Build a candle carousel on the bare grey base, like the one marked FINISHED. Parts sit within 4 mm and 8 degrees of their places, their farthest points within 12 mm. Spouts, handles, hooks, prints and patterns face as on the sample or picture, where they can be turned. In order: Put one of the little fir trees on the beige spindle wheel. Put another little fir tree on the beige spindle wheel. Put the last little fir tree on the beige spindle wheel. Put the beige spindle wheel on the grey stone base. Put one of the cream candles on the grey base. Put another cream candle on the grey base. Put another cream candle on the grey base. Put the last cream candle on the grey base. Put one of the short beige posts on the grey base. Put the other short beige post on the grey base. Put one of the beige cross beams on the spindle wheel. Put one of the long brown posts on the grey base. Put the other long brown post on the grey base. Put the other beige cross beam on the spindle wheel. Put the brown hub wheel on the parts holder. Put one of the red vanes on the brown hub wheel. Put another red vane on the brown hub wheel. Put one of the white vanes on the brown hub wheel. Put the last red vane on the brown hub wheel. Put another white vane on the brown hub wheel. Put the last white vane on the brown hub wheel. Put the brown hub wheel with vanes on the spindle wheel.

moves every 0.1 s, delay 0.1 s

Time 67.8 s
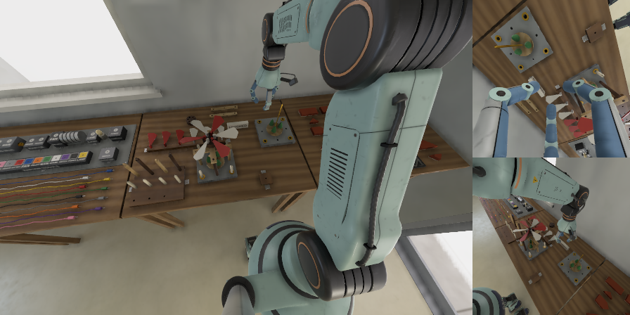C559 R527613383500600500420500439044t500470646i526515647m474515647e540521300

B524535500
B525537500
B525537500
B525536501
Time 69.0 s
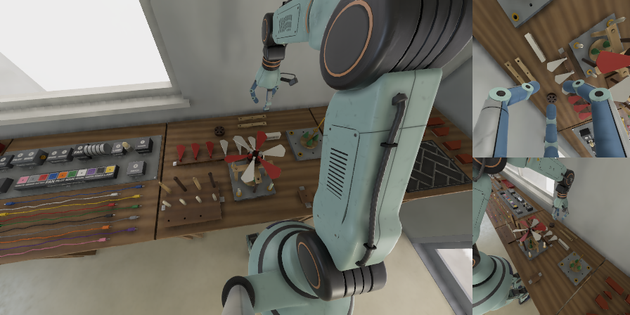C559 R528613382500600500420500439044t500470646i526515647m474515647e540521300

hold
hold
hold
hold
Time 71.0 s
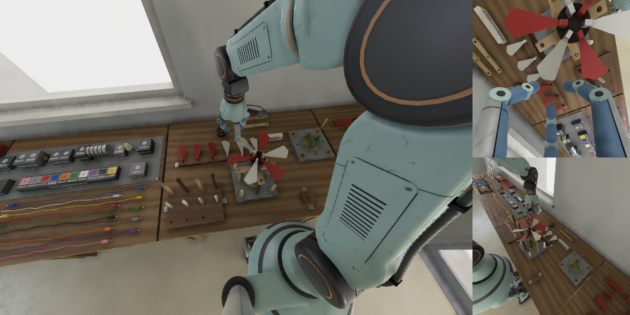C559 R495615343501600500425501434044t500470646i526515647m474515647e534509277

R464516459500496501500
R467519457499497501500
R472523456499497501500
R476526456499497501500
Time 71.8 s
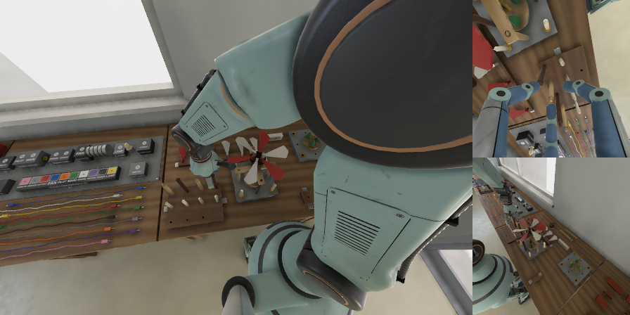C559 R473640305501600501432501426044t500470646i526515647m474515647e521511272

R505546480499498501500
R506541487
R504531494
R502519498
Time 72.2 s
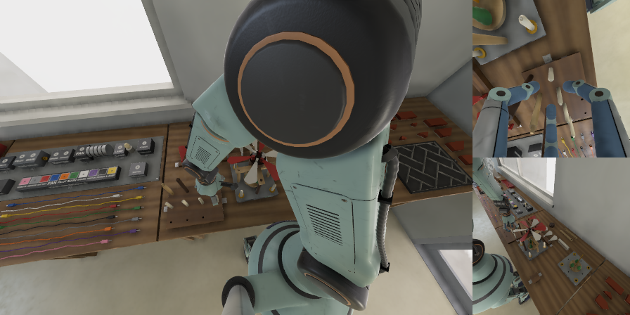C559 R475658299500600500434500425044t500470646i526515647m474515647e511517278

R501508500
hold
R500500500
hold
hold
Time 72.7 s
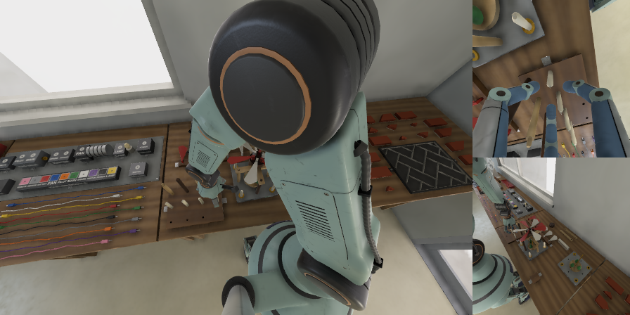C559 R475660299500600500434500425044t500470646i526515647m474515647e509518279

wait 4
R502506499t500512500i489494500m510494500
R503512499501499500500
R503521500t500512500i489493500m511494500
R501526500i495497499m506497500
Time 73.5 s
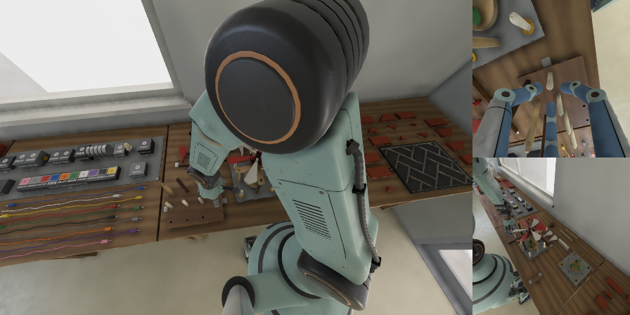C559 R476664298500600500434500424025t500480647i518511647m482511647e506521281

R500523501t500508497i489493495m510494495
R500516500t500504500i495497500m504497500
R501508500t500508497i490494495m510494495
Rt500517491i480488486m521488486
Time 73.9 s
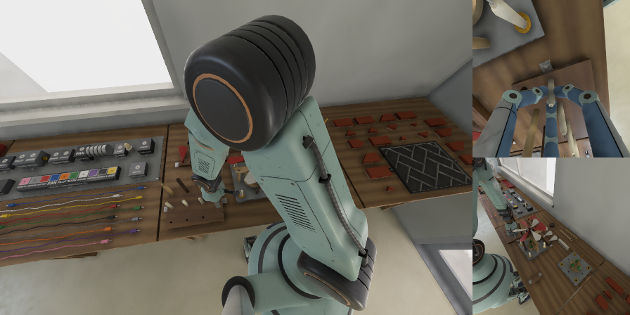C559 R476672298500600500434500424010t500486646i511506645m489507645e502526285

R500501500t500526482i469482472m531482472
Rt500524483i472484475m529483475
Rt500523484m528483476
Rt500524484i471483475m529482475
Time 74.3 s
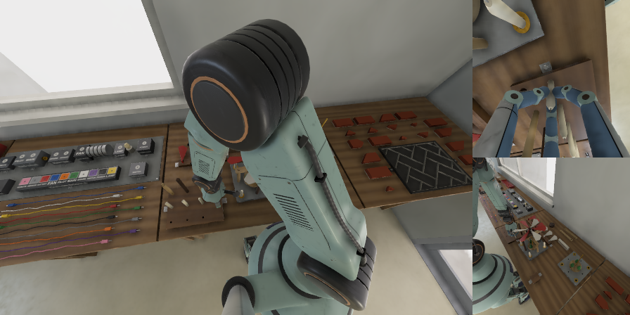C559 R476673298500600500434500425006t500489645i509505644m491506644e501526285

Rt500524484i471483474m529482474
hold
R500499500
R500493500
R500486500
R501474499500501500500
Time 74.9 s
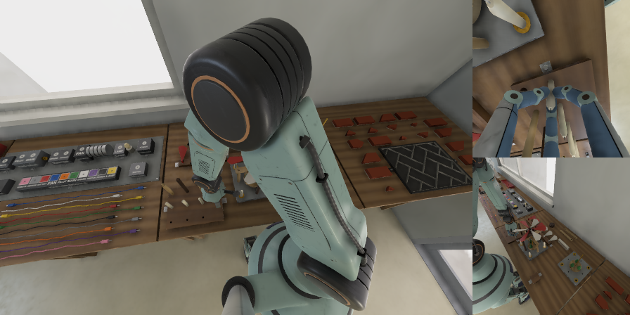C559 R477671298500600500434500424006t500489645i509506644m491506644e503524284

R502462500500503500500
R505452501500504500500
R509446502500505499500
R514445504499506499500
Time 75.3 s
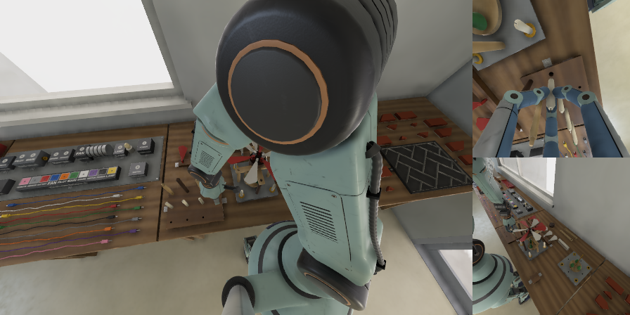C559 R477656299500600501432501427006t500489645i509506644m491506644e513516277

R519446506499507500500
R524448508500507500500
R529451511500508499500
R533455514500509499500
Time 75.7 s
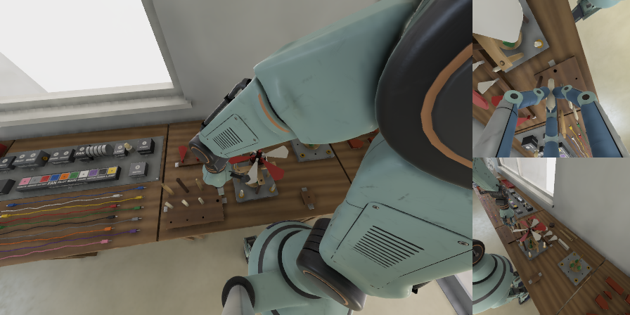C559 R485632301500600501425500434006t500489645i509506644m491506644e533506264

R537460518500510500500
R540465522500510499500
R543470525500511499500
R545477530500511499500
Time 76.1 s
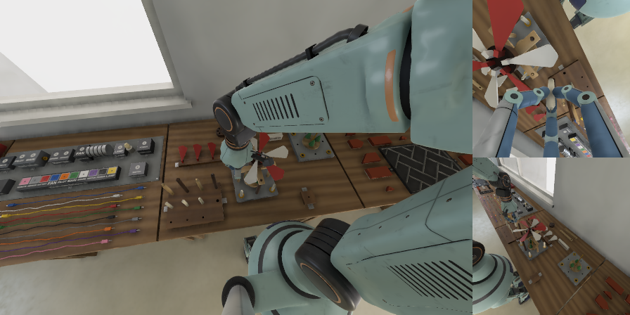C559 R503613310500600501415500447006t500489645i509506644m491506644e549502250

R545483534500511499500
R544490538500512499500i472482474m529481474
R542496541500512499500
R540502544500512499500
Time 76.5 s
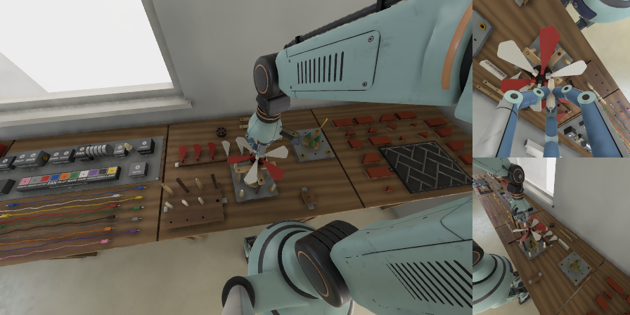C559 R520606322499600500408499460006t500489645i509506644m491506644e549502250

R539507545500512499500
R539511545501513498500
R539513545501513498500
R538516544501513499500
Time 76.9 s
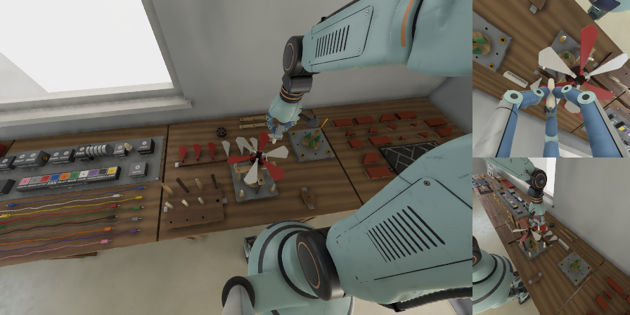C559 R539609343500600500402500480006t500489645i509505644m490506644e547505268

R538518543501513499500
R539520542501513499500
R540521541501512499500
R541523540500512499500
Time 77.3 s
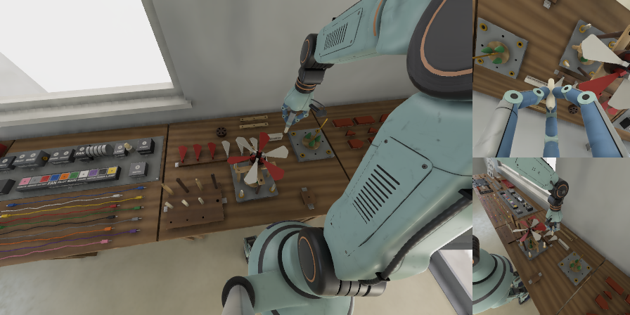C559 R553615359500600500400500496006t500489645i509505644m490506644e550510282

R542523538500512500500
R544523535501512500500
R546523533501511499500
R546524532501510499500
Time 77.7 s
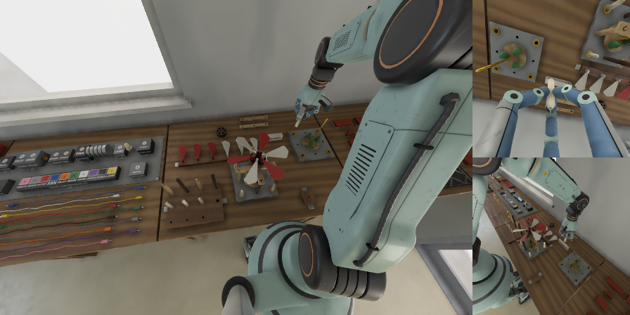C559 R571625374499600499401499513006t500489645i509505644m490506644e557520298

R546524531501510499500
R548525529501510499500
R549526527501509499500
R549528525501509499500
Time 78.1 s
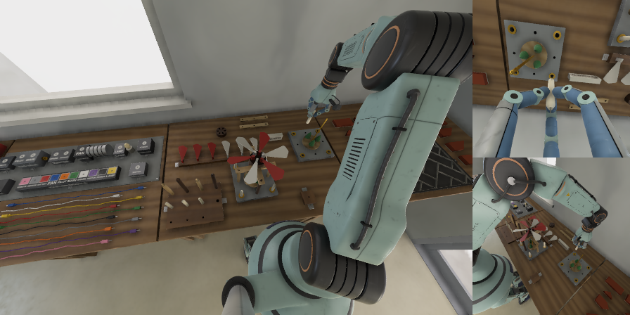C559 R593635388500600500404500529006t500489645i509505644m490506644e570537314

R548530524500508500500
R546533523500507500500
R543536520501506499500
R535539515501505499500
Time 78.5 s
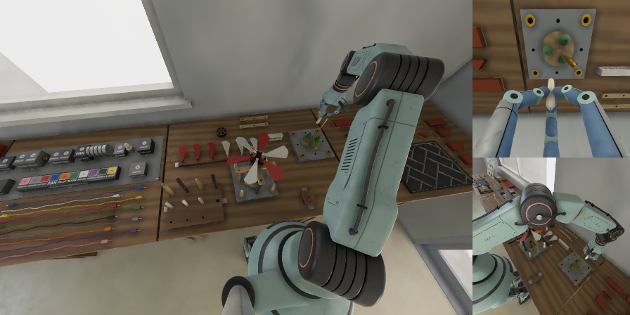C559 R613648398499600499408500540006t500489645i509505644m490506644e582557324

R525539511501504499500
R514531506
R505521502
R501511500
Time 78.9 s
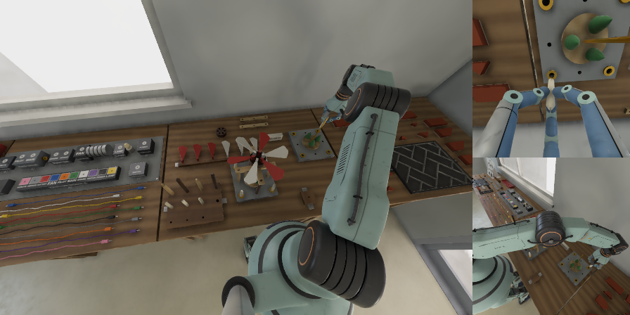C559 R622662402500600500410500544006t500489645i509505644m490506644e586571327

hold
hold
hold
R497503499501501499500
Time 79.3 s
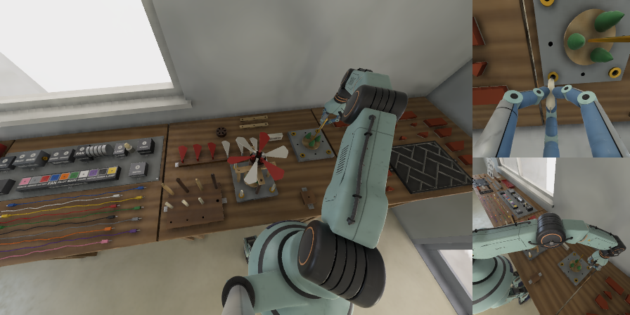C559 R622664402500600500410500544006t500489645i509505644m490506644e586571327

R495506498
R497506499501500499500
R499507500
R500510500t500524483i472481474
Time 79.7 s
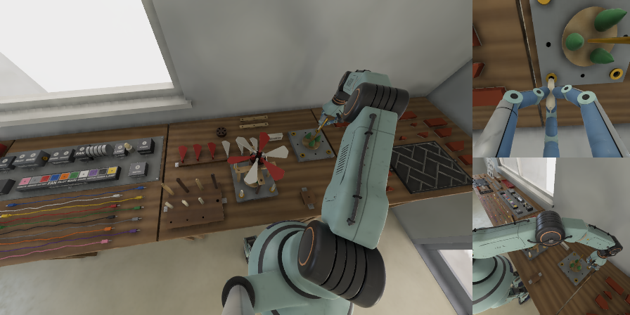C559 R621667402502600502410501544006t500489645i509505644m490506644e585570327

R500513500
R500514501
R500516500
R500519500
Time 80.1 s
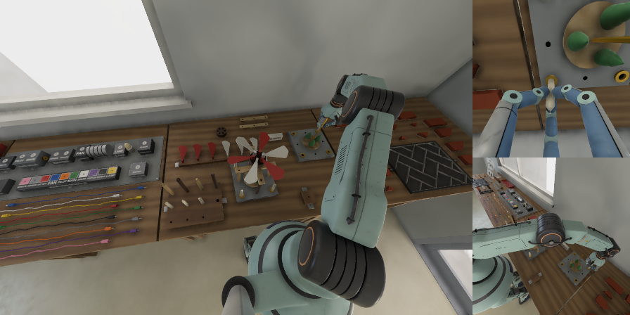C559 R621671402502600502410501544006t500488644i509505644m491505644e586573329

R500518500
R500512500i471483474m530483474
R500512499
hold
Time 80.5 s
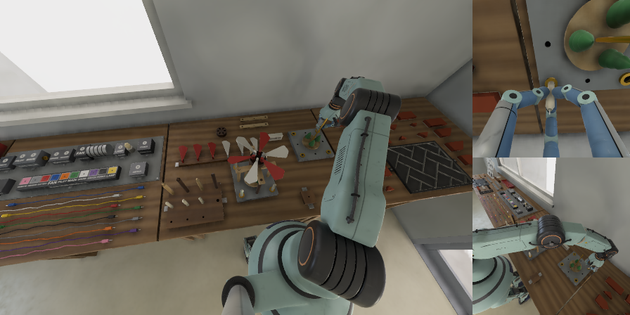C559 R621673402502600502410501544006t500488644i509505643m491506644e586574329

hold
R500506500t500513493i484491489m516490489
R500502500t500499500i499500500m501500500
R500501500t500498500i501501500m499501500
Rt500497500i502501500m498501500
hold
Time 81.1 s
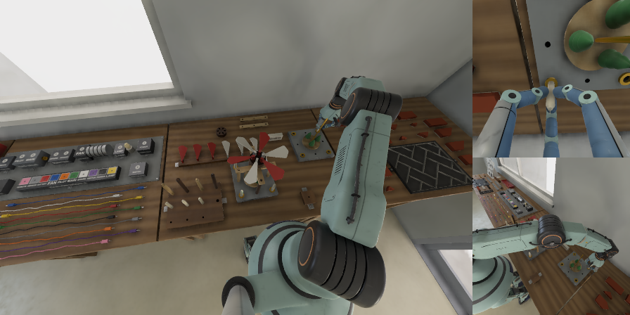C559 R621673402502600502410501544010t500486644i510506644m489507644e586574328

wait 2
Rt500501500
R500499500t500495501i506503501m494503501
R500493500t500488502i512507502m488506502
R500486500t500487502i512507502m488507502
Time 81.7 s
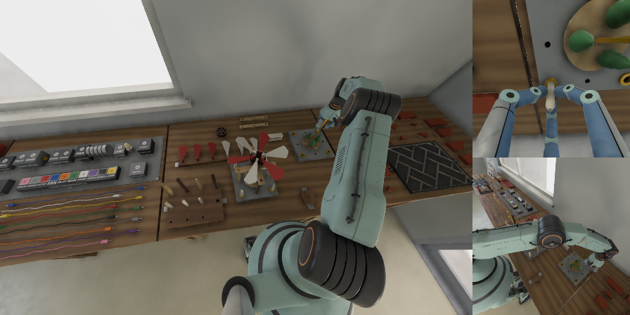C559 R621673402502600502410501544018t500483645i514508644m486509645e586573328

R500476499t500491501i509505501m491505501
R498470499i505503501
R490466497500499500500t500498500
R479467493499498500500
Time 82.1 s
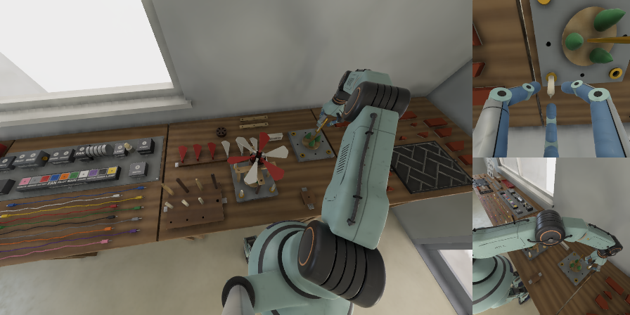C559 R620662401502600502410501544041t500471646i525514646m475514646e584564326

R467466490499498500500
R458465487499497500500
R453467485500496500500
R451469483500495501500
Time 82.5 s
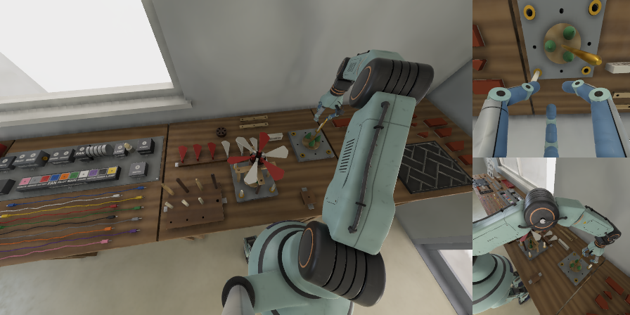C559 R605647397502600502409501540043t500470646i525515646m475515646e574545320

R451472482499495501500
R450473482499495501500
R450475481499494500500
R450476481499494500500
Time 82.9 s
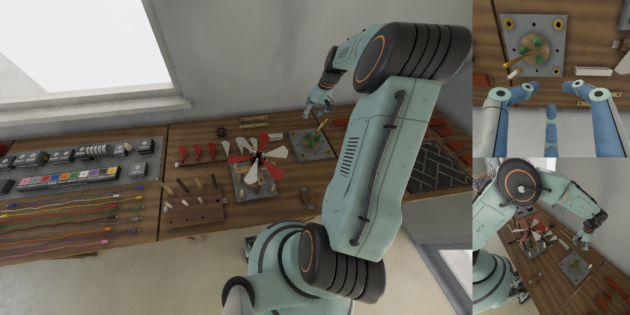C559 R583634390502600502406501533043t500470646i525515646m475515646e562530311

R448478479499494501500
R449480478499493501500
R449482478499493501500
R448483477499493501500
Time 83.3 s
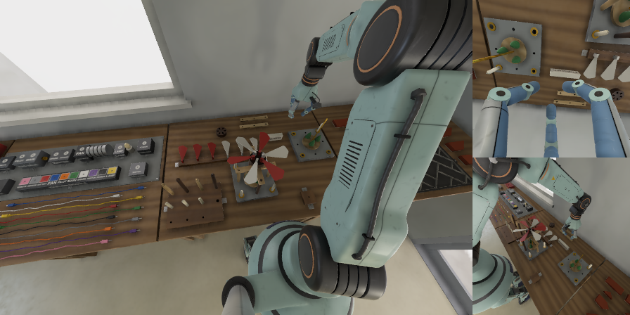C559 R561625380502600502403501524043t500470646i525515646m475515646e552520300

R448485475499493500500
R449487474499493500500
R449489473499492501500
R449491472499492501500
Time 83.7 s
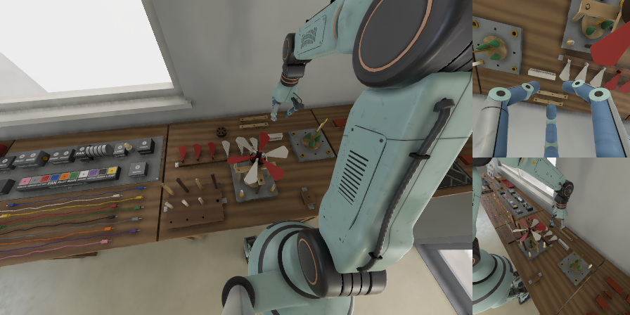C559 R538618370502600501401502513043t500470646i525515646m475515646e544514290

R450493470499492501500
R450495469499492501500
R450497468499492501500
R451500468499493501500
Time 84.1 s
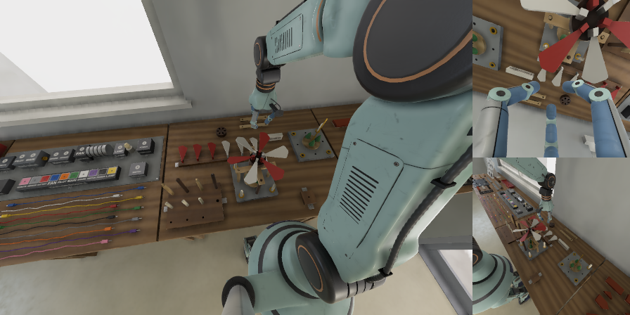C559 R516615356501600501400501501043t500470646i525515646m475515646e538510281

R452502466499493501500
R453505464499493501500
R455508463500493501500
R456511462500493501500
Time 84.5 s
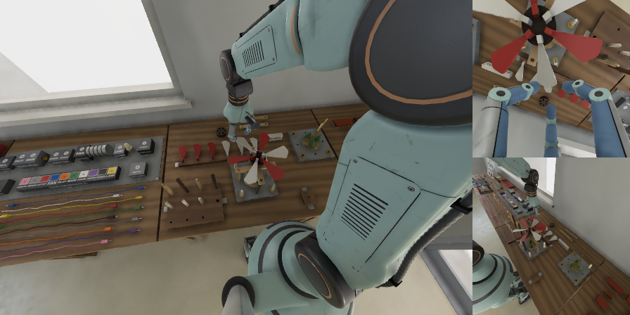C559 R498616343501600501400501492043t500470646i525515646m475515646e535509277

R458514461499493501500
R461518460499493501500
R464522460499494500500
R466525460499495501500
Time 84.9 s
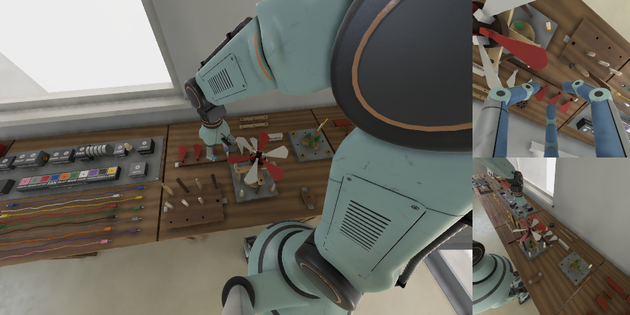C559 R478623324501600501402501480043t500470646i525515646m475515646e527509273

R469530459499495501500
R473534460500495501500
R477539464500495501500
R480544467499496501500
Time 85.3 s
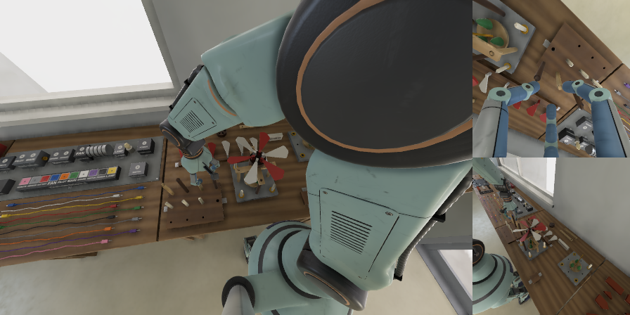C559 R465637306501600501404501473043t500470646i525515646m475515646e516513273

R486545475499497501500
R492543484
R496533492500498500500
R498520497
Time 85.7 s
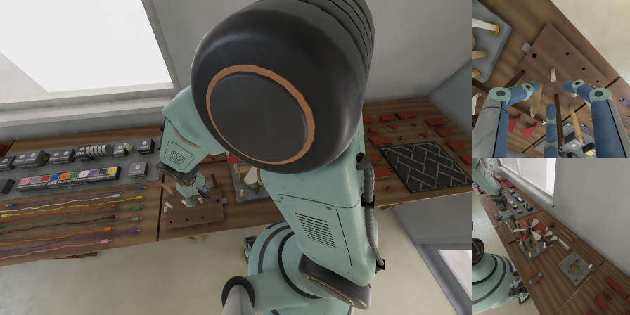C559 R460654297500600500405501469043t500470646i525515646m475515646e505519275

R500509499
hold
R500500500
hold
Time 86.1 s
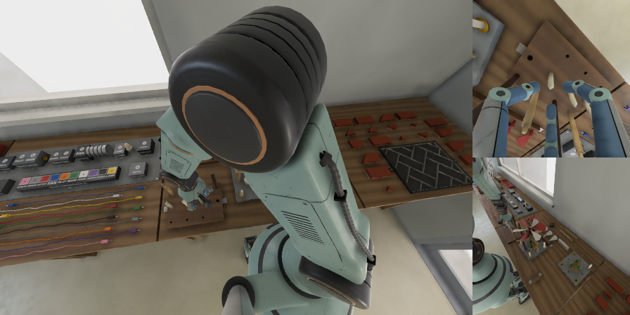C559 R459659296501600500405501468043t500470646i525515646m475515646e502522277

R500501500t500505500i495497500m504497500
R500506501t500511500i490494500m510494500
R499513501t500511500i490494500
R498522501499500501500t500511500i489494500m510494500
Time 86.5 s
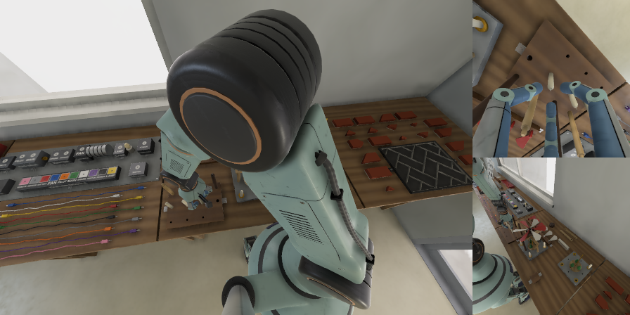C559 R459662296501600500405501468026t500479646i518510647m482510646e500524278

R499527500t500502499i496498498m504498498
R500524500t500512495i484491491m515491492
R500517500t500504500i497498500m504498500
R500508500t500499501i502501502m498502502
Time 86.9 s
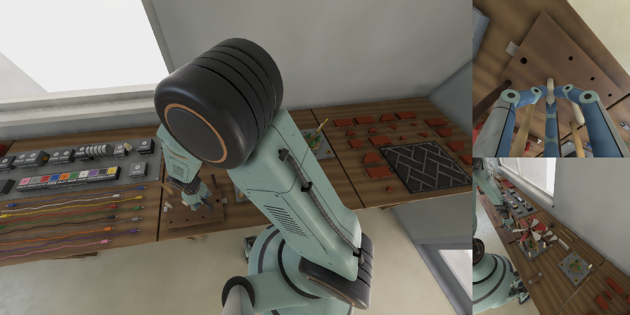C559 R459672296500600499405499468009t500486645i509506644m490506644e494529281

R500503500t500507496i492495495m508495495
Rt500518488i477486481m523486482
Rt500525483i470482472m530482473
R500500500t500523485i472483475m528483476
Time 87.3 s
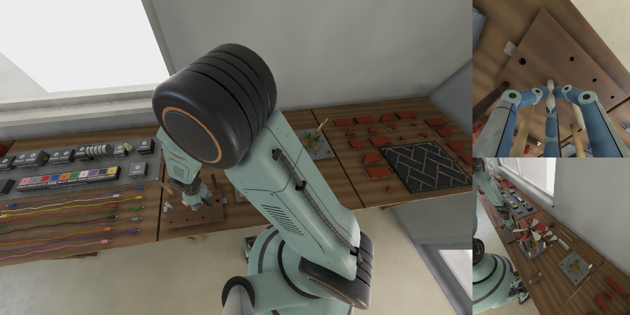C559 R459672296500600499405499468006t500488644i509505643m490506644e494530282

Rm528484476
Ri473484476
hold
R500499500
R500494500
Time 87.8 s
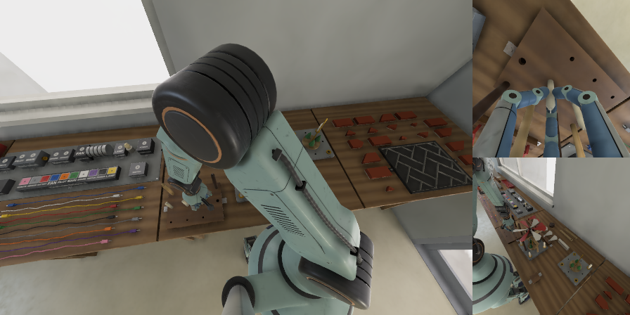C559 R459672296500600499405499468006t500488644i509505643m491506643e494530282

R500486500500501500500
R500473501500502500500
R501463502500503500500
R503454507500506500500
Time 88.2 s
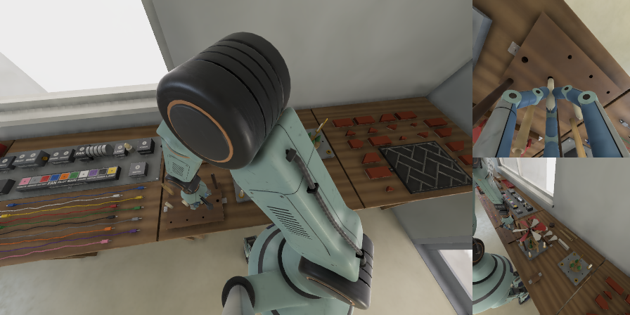C559 R459666296500600500405499469006t500488644i509505643m491506643e498526279

R506448513500509500500
R509449522500510499500
R511454530500511499500
R514462538500513500500
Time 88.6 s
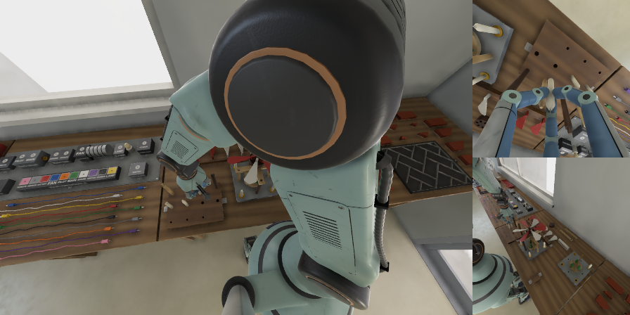C559 R462642304500600500402500483006t500488644i509505643m491506643e515514274

R517469543500514500500
R521477547500515499500
R523483550500516499500
R525488551500517499500
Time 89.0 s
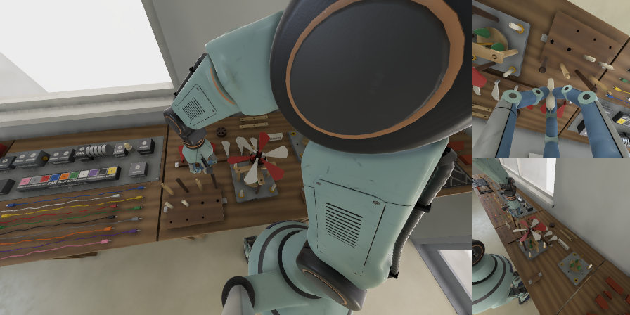C559 R470630323500600500400500504006t500488644i509505643m491506643e522513278

R527492551500518500500
R529495549501519500500
R532497548501519499500
R535498546501520499500
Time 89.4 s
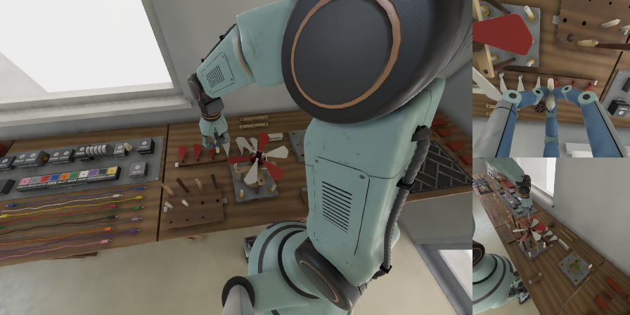C559 R482626345499600499405500532006t500488644i509505643m491506643e526515286

R538500542501520500500
R542503539501520500500
R545505536500520499500
R547508533500520499500
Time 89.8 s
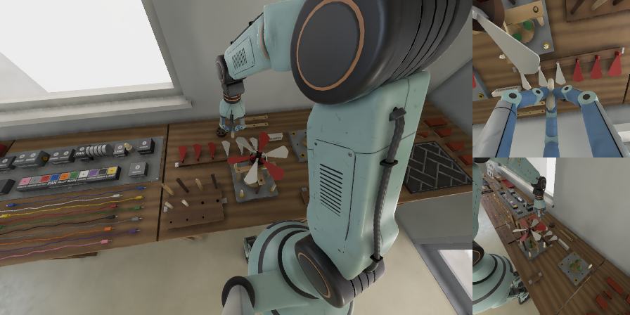C559 R497627361499600500417500555006t500488644i509505643m491506643e529518293

R548511529501519499500
R550513526501519500500i473483477m527483476
R550515524501519500500
R550518522500519499500
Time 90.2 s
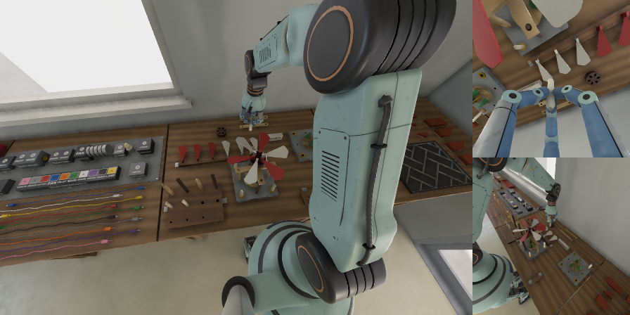C559 R518631374499600500436500577006t500488644i509505643m491506643e537522301

R550520521500518499500
R550521519501517499500
R550522517501516500500
R550523517501515500500
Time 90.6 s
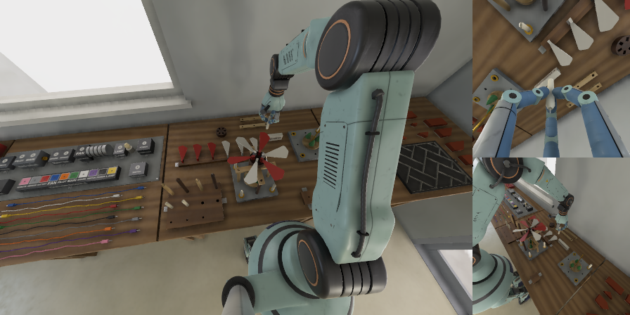C559 R543641384500600500462500593006t500488644i509505643m491506643e547530311

R550524517500514499500
R549525516500513499500
R549525515500511500500
R547525514501509500500
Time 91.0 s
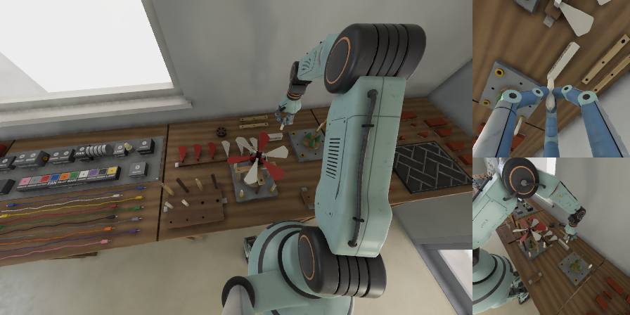C559 R562650390500600500480500598006t500488644i509505643m491506643e555538318

R543524513501508499500
R534520511501506499500
R524515507
R512512503500501499500
